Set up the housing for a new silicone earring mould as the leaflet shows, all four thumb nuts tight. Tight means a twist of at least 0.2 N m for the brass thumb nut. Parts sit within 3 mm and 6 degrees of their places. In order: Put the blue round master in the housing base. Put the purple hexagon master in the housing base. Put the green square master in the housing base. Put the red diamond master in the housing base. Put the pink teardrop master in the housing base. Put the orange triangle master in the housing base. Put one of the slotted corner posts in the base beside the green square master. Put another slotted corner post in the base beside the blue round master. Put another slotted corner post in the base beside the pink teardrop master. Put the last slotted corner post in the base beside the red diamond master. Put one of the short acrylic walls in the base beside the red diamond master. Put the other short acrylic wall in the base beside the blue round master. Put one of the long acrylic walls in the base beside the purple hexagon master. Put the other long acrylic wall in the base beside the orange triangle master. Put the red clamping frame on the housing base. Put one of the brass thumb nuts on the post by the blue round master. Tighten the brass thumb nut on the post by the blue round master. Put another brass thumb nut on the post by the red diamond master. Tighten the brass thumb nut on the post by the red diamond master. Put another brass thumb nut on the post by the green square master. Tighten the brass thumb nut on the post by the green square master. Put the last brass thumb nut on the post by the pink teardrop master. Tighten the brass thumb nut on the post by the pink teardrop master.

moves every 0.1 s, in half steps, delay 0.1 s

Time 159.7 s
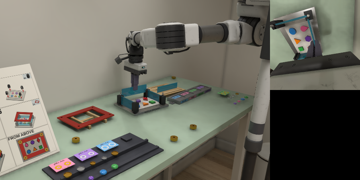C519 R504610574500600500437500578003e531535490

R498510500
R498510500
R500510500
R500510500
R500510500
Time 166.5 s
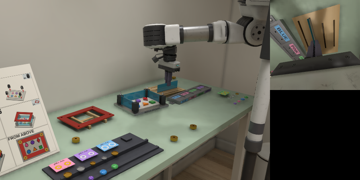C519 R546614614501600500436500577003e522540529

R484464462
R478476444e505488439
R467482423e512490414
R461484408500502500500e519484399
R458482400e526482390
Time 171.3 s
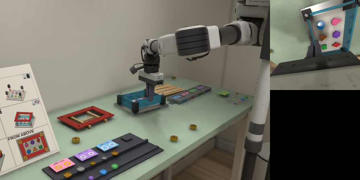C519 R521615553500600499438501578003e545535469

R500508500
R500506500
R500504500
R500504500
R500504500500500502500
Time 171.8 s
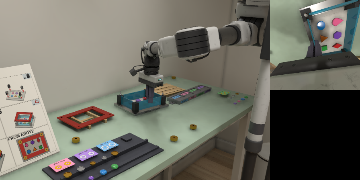C519 R521616553500600500438500578003e545536469

hold
hold
R500500500500500500500
hold
hold
hold
R500500500500500500511
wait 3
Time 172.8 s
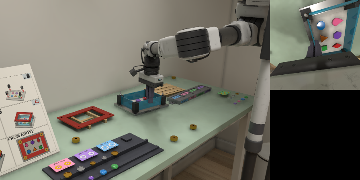C519 R521616553500600500438500578003e545536469

hold
hold
hold
R500486500
R500468500
R493458495
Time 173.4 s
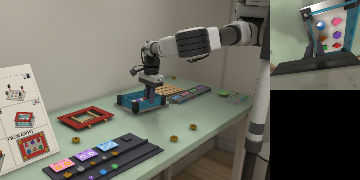C519 R521615553500600500438500578014e545536468

R483460488500498500534
R465472476
R452488463500496500500
R434500449500494500500
R419504441500492500500
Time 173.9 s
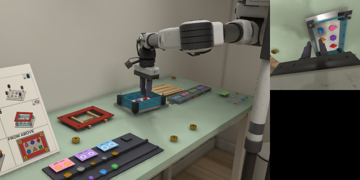C519 R513607546500600501436500577041e548530465

R412504436500492500500e509508491
R412504434498492500500e506510495
R412504434498492502500
R410504436500492502500
R410502434500492502500
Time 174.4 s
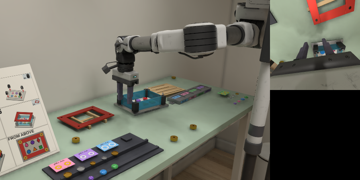C519 R490608529500600500431500572048e549532465

R414504433498492500500
R417504439498494500500
R423506446500494502500
R447514462
R474524481
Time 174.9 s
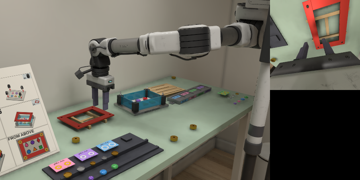C519 R470610514501600500427500568048e545534469

R491524495
R498516500498498500500
R500508502
hold
R502502500
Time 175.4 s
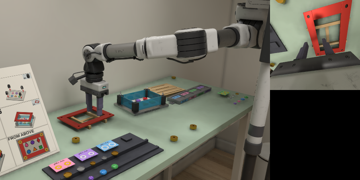C519 R466614512500600500426500567048e544537470

hold
hold
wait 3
R500498500
hold
hold
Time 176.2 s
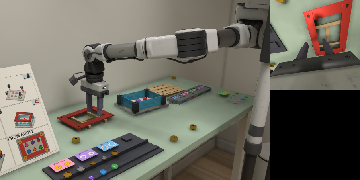C519 R467614512500600500426500567048e544537470

hold
R502516500
R502530498
R502536498
R500530500
R500526500
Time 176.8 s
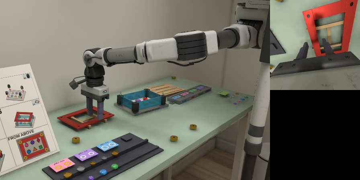C519 R467620511500600500426500567048e544540470

R500520500
R500512498
hold
hold
R500498500500500498468
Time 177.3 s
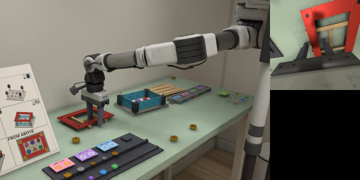C519 R467623511500600500426500567048e544542471

hold
hold
hold
hold
hold
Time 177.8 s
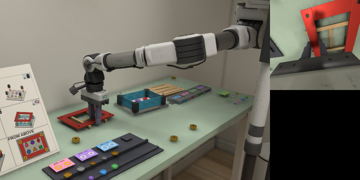C519 R467623511501600500426501567026e543542471

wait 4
R500498500
hold
hold
R500490500
R502478500
R507454505
R515434512
R535432526500504500500
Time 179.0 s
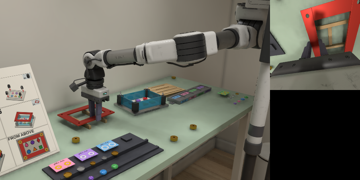C519 R467618512501600500426501567026e544539470

R553448540500506500500
R568470551500506500500
R577484560502506500500
R584490563502508500500
R588492566502508500500
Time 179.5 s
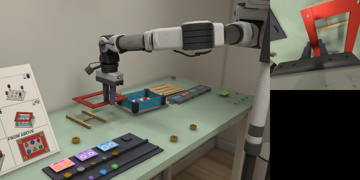C519 R482607523500600499429501570026e548530465

R590492566502508500500e507498493
R588490568502508500500
R588492568502508500500
R588492566500508500500
R584492563500506500500
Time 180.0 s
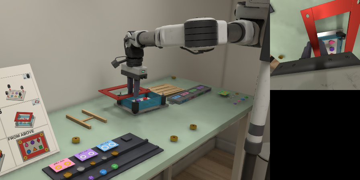C519 R505604540500600500434500575026e550528464

R575494556500506500500
R548510537
R522522518502502500500
R507522505
R500512502
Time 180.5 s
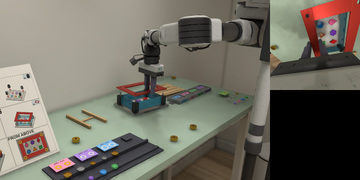C519 R521606552500600500437500578026e546529468

hold
R500500500
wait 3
R500500500
R500504500
R500506500
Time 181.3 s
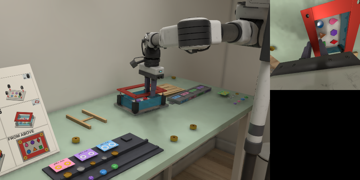C519 R521608552500600500437500578026e546529468

R498506500
R498506500
R500508500
R500508500
R500506500
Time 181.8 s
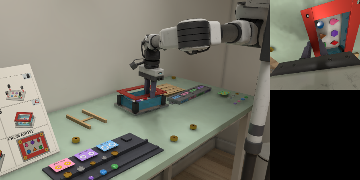C519 R521610552500600500437500578026e545530468

R500506500
R500506500
R500506500
R500506500
R500506500
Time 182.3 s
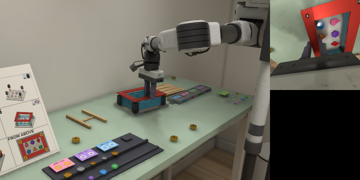C519 R521612552500600500437500578026e545531469

R500506500
R500506500
R500506500
R500504500
hold
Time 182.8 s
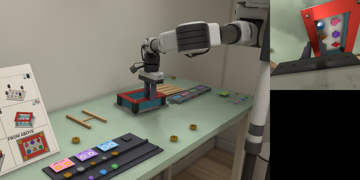C519 R521613552500600500437500578026e545532469

hold
hold
R500500500
hold
hold
hold
R500500500500500500510
R500500500500500500505
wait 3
